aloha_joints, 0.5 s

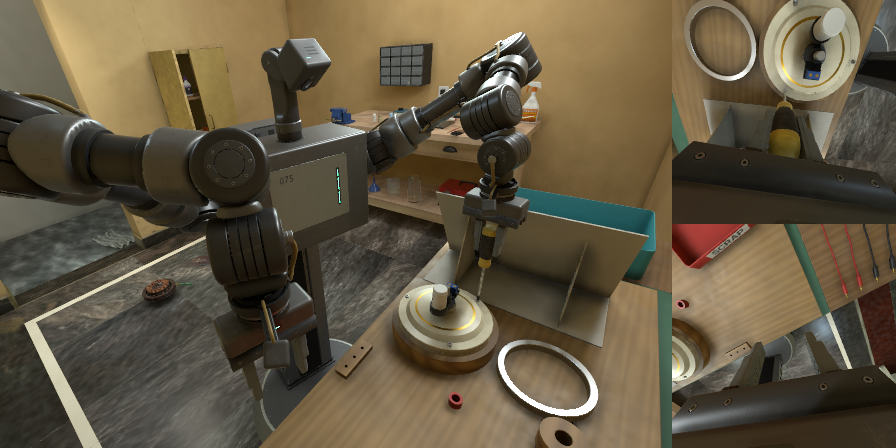R joints 133 34 -122 110 -72 30 -19, 490 -271 249, 0 0 -100, 0 -100 0, 56. L joints 132 31 -121 118 -68 28 -88, 463 238 228, 0 1 -100, -99 -17 0, 29. Torso joints 689. Base. Camera 787 -345 634, -75 46 -48, 56 83 -7
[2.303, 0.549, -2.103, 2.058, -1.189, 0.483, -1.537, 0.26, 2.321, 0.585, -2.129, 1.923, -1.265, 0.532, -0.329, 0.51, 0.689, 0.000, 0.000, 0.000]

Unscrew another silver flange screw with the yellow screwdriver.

[2.284, 0.564, -2.080, 2.069, -1.205, 0.468, -0.333, 0.00, 2.318, 0.583, -2.130, 1.919, -1.264, 0.531, -0.330, 0.51, 0.690, 0.000, 0.000, 0.000]
